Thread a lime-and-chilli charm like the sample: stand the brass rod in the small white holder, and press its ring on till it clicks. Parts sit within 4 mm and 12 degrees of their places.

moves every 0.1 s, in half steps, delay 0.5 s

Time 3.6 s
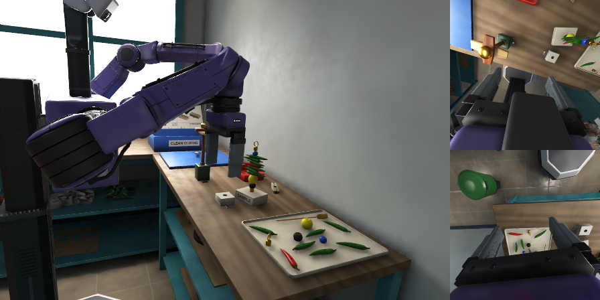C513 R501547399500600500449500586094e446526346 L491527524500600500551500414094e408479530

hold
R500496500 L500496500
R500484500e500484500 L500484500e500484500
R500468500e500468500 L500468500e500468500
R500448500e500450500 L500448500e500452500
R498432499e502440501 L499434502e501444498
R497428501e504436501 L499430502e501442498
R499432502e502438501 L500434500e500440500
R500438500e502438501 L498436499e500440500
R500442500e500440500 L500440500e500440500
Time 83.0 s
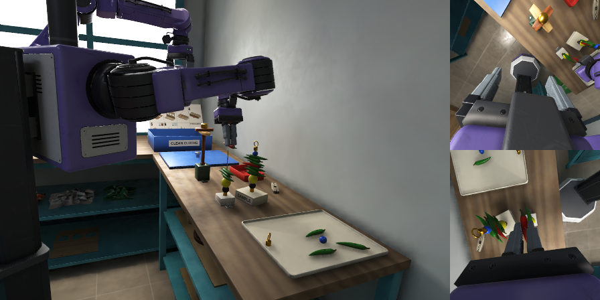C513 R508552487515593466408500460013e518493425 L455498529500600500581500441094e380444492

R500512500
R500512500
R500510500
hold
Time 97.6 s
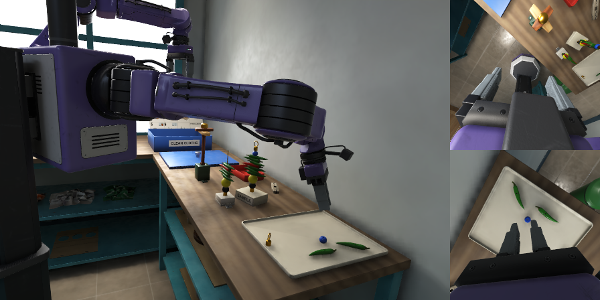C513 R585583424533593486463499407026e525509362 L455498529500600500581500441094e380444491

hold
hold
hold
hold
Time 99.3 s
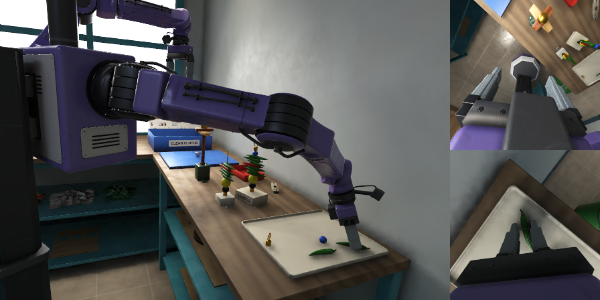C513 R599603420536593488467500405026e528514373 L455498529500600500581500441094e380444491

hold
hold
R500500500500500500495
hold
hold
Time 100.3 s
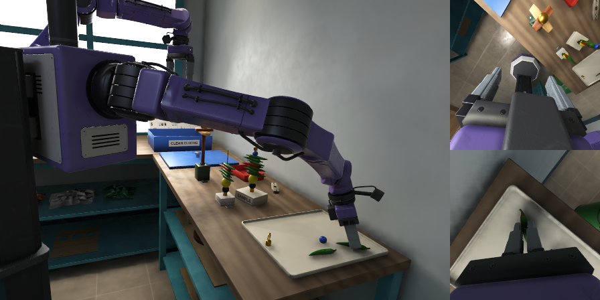C513 R599603420536593488467500405013e527516372 L455498529500600500581500441094e380444492

R400404584499520502500
R391408590499530502500
R388414593499538502500
R386418594497542501500e514484560
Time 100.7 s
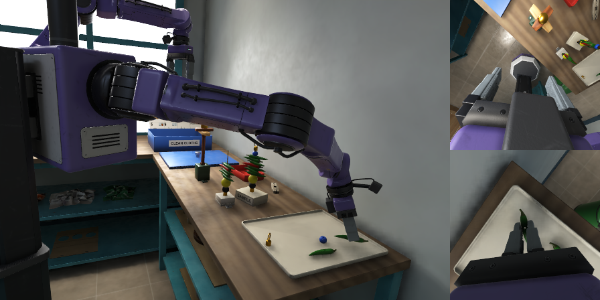C513 R593594425536593488466501406013e527513369 L455498529500600500581500441094e380444492

R385422596498546499500e514482570
R382426597498546499500e514480583
R382430599500548500500e510472594 Le501498498
R380434599499548502500e504466599
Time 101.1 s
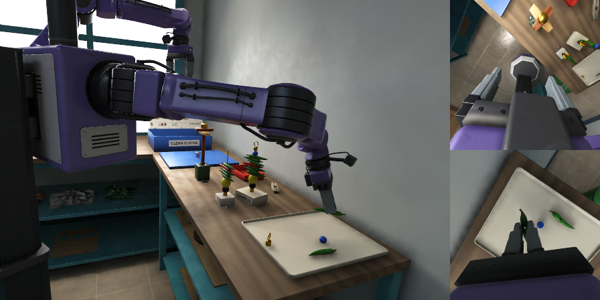C513 R579581436533593484455501411013e528509371 L455498529500600500581500441094e380444492

R379438600499548502500e499462609
R377440600499546502500
R377444602498546499500
R374448603498542499500
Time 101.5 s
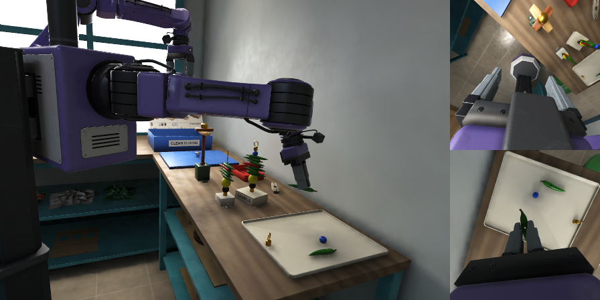C513 R562570450529593476435501424013e529506382 L455498529500600500581500441094e380444491

R373452605500538500500e463450621
R372456604500530500500e454454615
R375462601500522500500e449466612
R392470588500514500500
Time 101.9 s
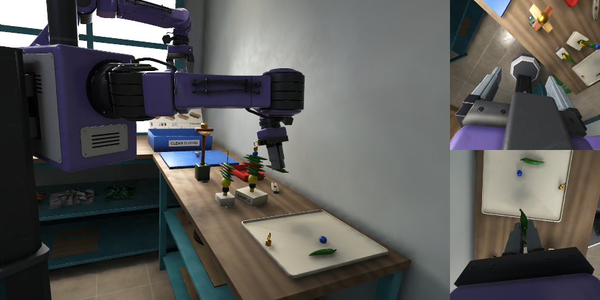C513 R541560467521593469417500445013e529500399 L455498529500600500581500441094e380444491

R415480568
R447490543
R471496522
hold
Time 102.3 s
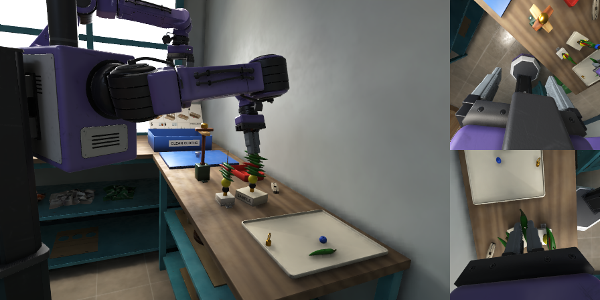C513 R524554481516593466409500458013e522492417 L455498529500600500581500441094e380444491

hold
hold
hold
R489500494
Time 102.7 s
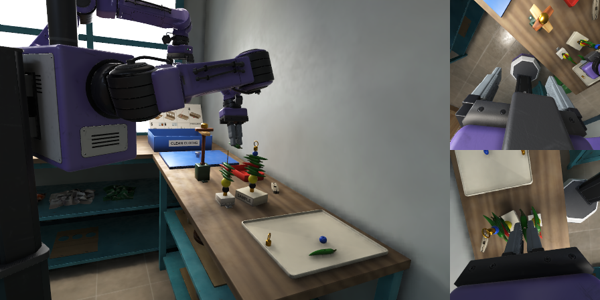C513 R513551490515592465408500461013e517489426 L455498529500600500581500441094e380444491

R479502487
R469502481
R467504478
R472506484
R482508490
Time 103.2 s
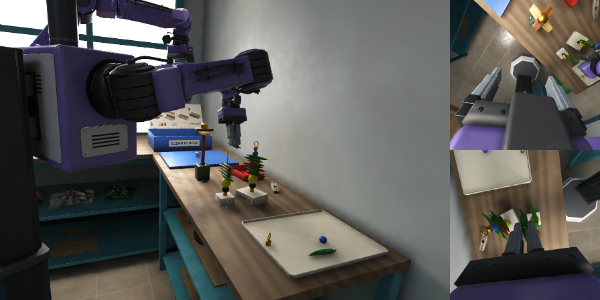C513 R513551490515593465408500461013e516489427 L455498529500600500581500441094e380444491

R491508495e503508497
R496508499
R498508499
R500510500
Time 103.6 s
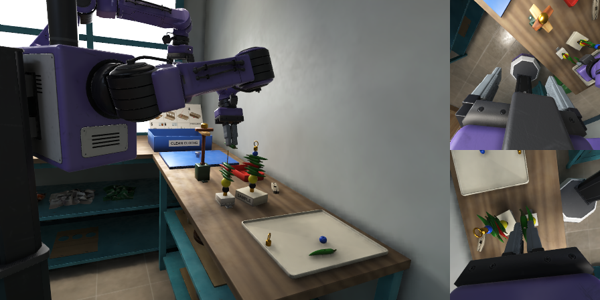C513 R508552487515593466408500460013e517488425 L455498529500600500581500441094e380444491

R500512500
R500512500
R500510500
hold
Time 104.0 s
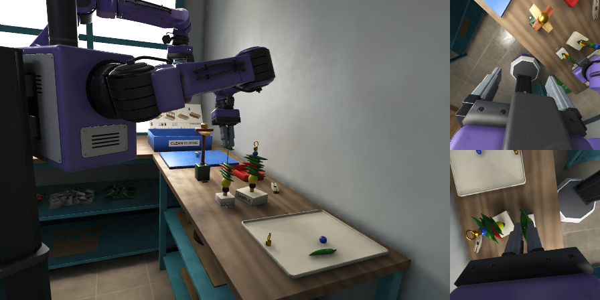C513 R507553487515593465408500461013e517489425 L455498529500600500581500441094e380444491

hold
hold
hold
R500516500
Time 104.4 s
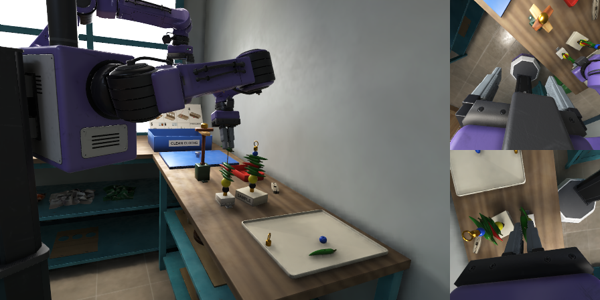C513 R507555487515593465408500461013e517490425 L455498529500600500581500441094e380444491

R498534499
R498550499
R500556500e505536504
R500548500
R500538500
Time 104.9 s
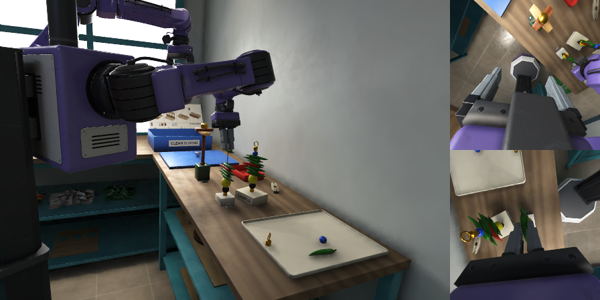C513 R507555487515593465408500461013e518490425 L455498529500600500581500441094e380444491

R500524500
R498516499502500501512
hold
hold
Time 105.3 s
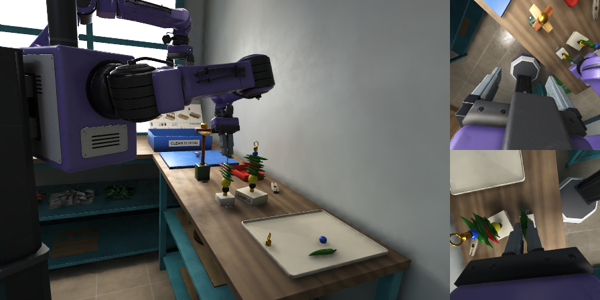C513 R507562487515593465408500461013e518495426 L455498529500600500581500441094e380444491

hold
hold
hold
R504478493
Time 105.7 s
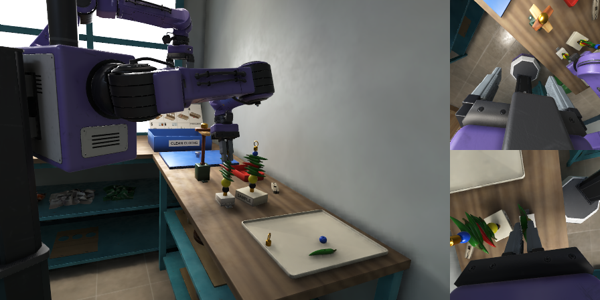C513 R507566487515593466408500461025e518497426 L455498529500600500581500441094e380444491

R510456482
R528446450500506500500e522468448
R545454416500516500500e535472415
R563478388498534499500e543488392
R577500374498550499500
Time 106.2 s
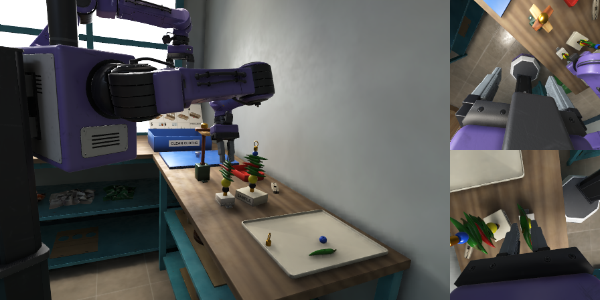C513 R507566486515593466408500461025e518497426 L455498529500600500581500441094e380444491

R581518373497568501500
R581528380499580502500
R579534385499588502500e520522386
R580538390500590500500
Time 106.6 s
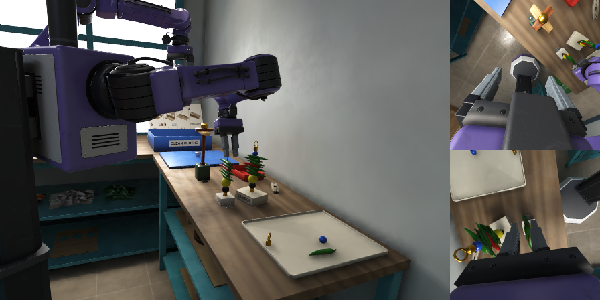C513 R514559475512593465405501469025e523492415 L455498529500600500581500441094e380444491

R581542392498590499500
R584544396498590499500
R585546400498590499500
R586548403500590500500
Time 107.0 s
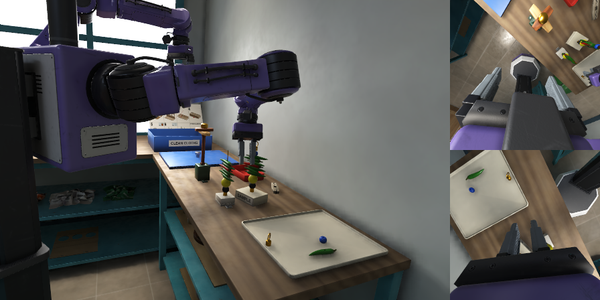C513 R527563457496593463400500510025e528493397 L455498529500600500581500441094e380444491

R587550405500590500500
R591552406500590500500e489532433
R595556406500586500500e490532448
R600560405498580499500e492530461
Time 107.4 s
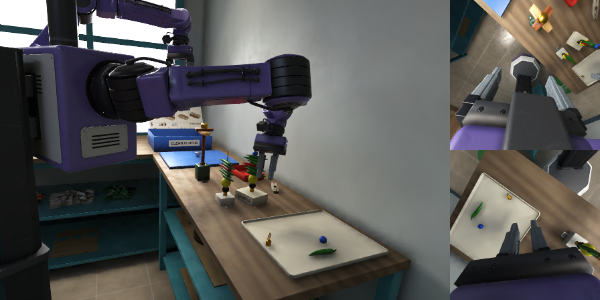C513 R538569443481593468413500549025e529497382 L455498529500600500581500441094e380444491

R606566405498568499500
R607572410498552499500
R592572423501532498500
R572564444501516498500
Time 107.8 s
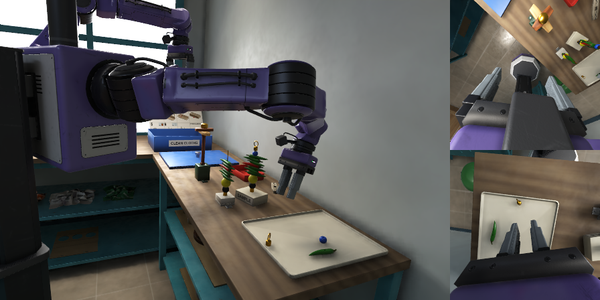C513 R552577429468593480445500584025e528502371 L455498529500600500581500441094e380444491

R543544468
R522524486
R508510496
hold
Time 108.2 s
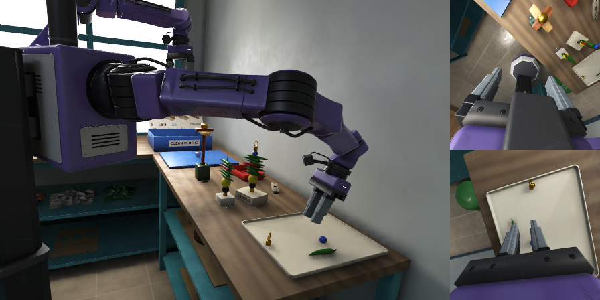C513 R568587415463592490475500597025e528506371 L455498529500600500581500441094e380444491

hold
hold
R500520500
R502540501
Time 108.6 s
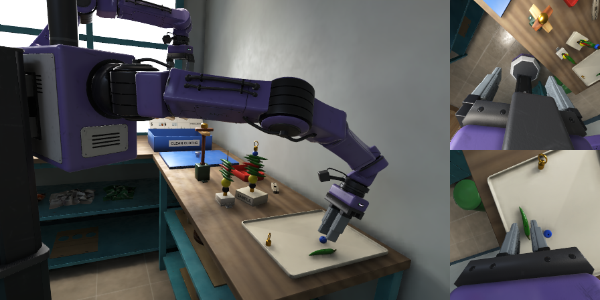C513 R573593411463593492477500597025e528508375 L455498529500600500581500441094e380444491

R500554500
R502554501
R500544500
R500530500
hold
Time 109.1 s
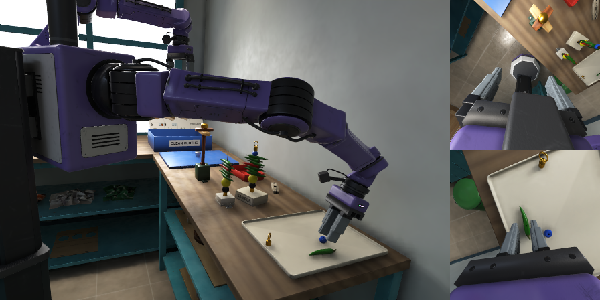C513 R573594411463593491477500597025e529509376 L455498529500600500581500441094e380444491

hold
hold
hold
R499500502500500500484
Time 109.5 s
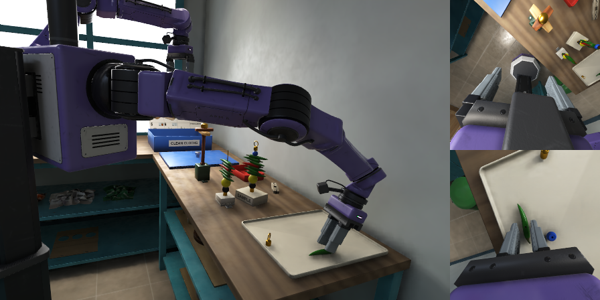C513 R573602411463592491477500597025e529512380 L455498529500600500581500441094e380444491

hold
hold
R500500500
hold
R500500500500500500495
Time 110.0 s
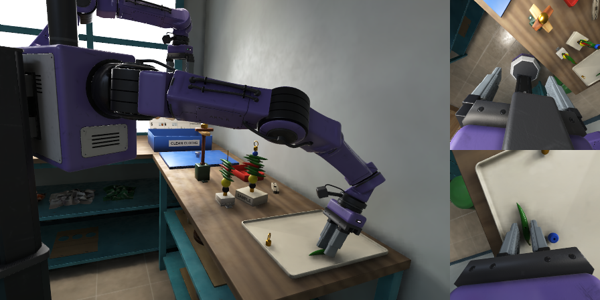C513 R573603411463593491477500597017e529512380 L455498529500600500581500441094e380444491

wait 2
R497472503
R492444510500498500500
R474410533500492500500e494458456
R452394560500482500500e495460458
R435392586500464500500
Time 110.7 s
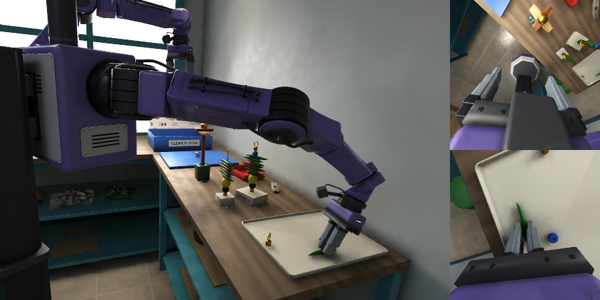C513 R573603411463593491477500597014e529512380 L455498529500600500581500441094e380444491

R426402599500446500500
R422416604500430500500
R422428604500420500500
R423436603499414502500
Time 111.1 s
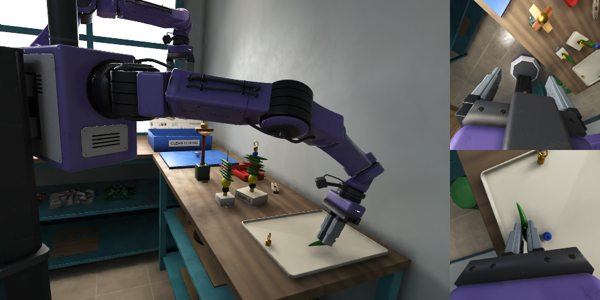C513 R571593415464593491474500597014e528507375 L455498529500600500581500441094e380444491

R423440603499412502500
R421444602498410499500e504474575
R420446604500412500500e501476578
R420450604500412500500e496476579
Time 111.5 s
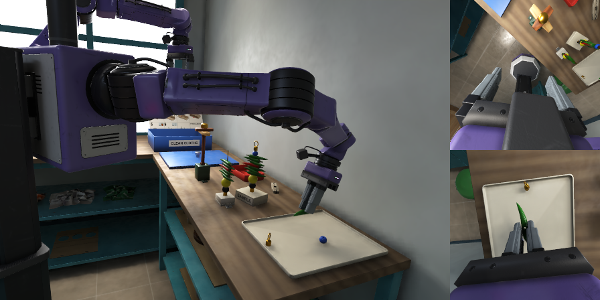C513 R558578432470593478441500580014e529502377 L455498529500600500581500441094e380444491

R422452604500412500500e493476584
R420452606500410500500e489480589
R420452606500412500500
R416452609500414500500
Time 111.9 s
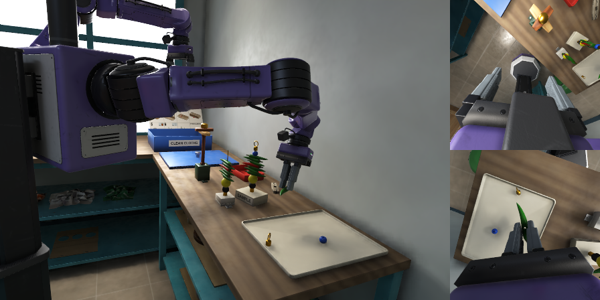C513 R547570445482593467413500550014e529497387 L455498529500600500581500441094e380444491

R415452613500420500500
R411450620500434500500e462480605
R410450621500450500500e452480608
R419456608500468500500e451484600
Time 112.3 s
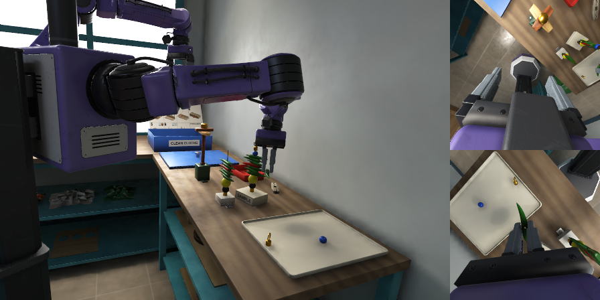C513 R535563461498593463400500505014e528494400 L455498529500600500581500441094e380444491

R432466587e454484579
R456478555e469494553
R478488528502498501500e483494524
R492496510e495500509
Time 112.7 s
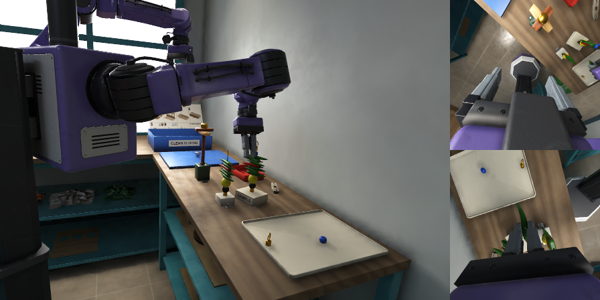C513 R522555479512593464405500467014e522490416 L455498529500600500581500441094e380444491

hold
hold
hold
R487500494
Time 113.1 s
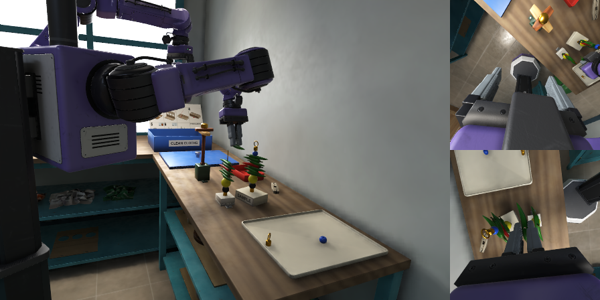C513 R513551490515592465408500460014e516489426 L455498529500600500581500441094e380444491

R477502486
R469504481
R467504480
R474506485
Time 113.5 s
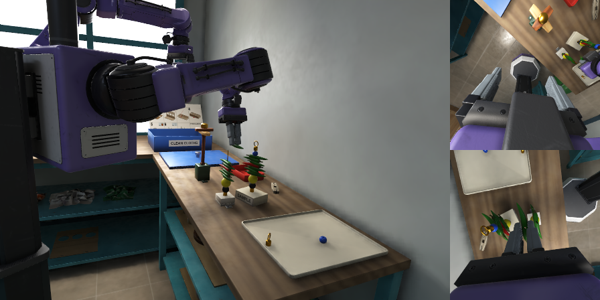C513 R513551490515593466408500460014e516489427 L455498529500600500581500441094e380444491

R482506490
R491508495
R496508499
R498510499
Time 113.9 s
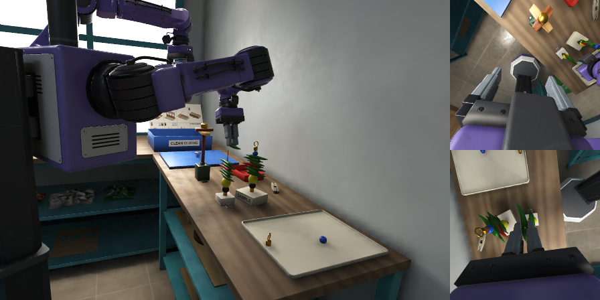C513 R509552488515593466408500460014e517488425 L455498529500600500581500441094e380444491

R498510499
R498512499
R500512500
hold
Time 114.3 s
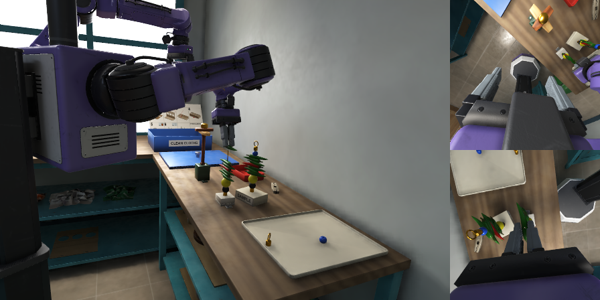C513 R507553487515593466408500461014e517487425 L455498529500600500581500441094e380444491

hold
R500502500
hold
hold
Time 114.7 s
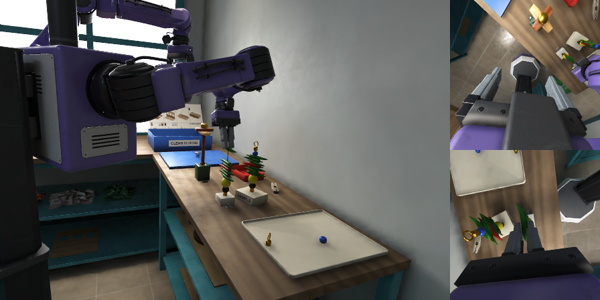C513 R507554487515593466408500461014e517488425 L455498529500600500581500441094e380444491

R498524499
R498544499e504530506
R499552497e507538504
R500544500e506532502
R500528500
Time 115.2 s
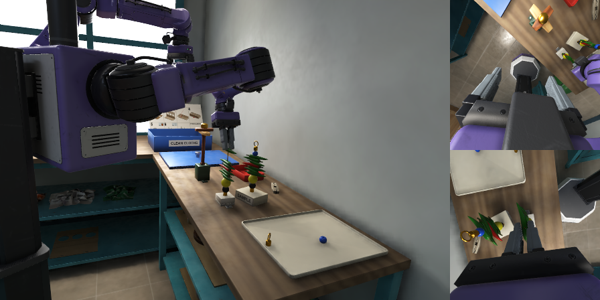C513 R507555487515593466408500461014e517488425 L455498529500600500581500441094e380444491

R500518500500500500512
hold
hold
hold
